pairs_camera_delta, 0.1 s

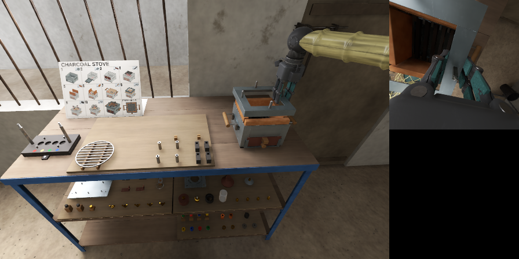R 377 -141 816, -1 77 64, 100 -4 5, 32. Base. Head -9 39. Camera 618, 0 -77 -64

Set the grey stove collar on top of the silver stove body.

position x=+7 y=+11 z=+10 rotation rx=-0.1 ry=+0.0 rz=+0.1 grip=-10 | base forward=+0 left=+0 turn_left=+0.0 | head pan=+0.2 tilt=+0.0
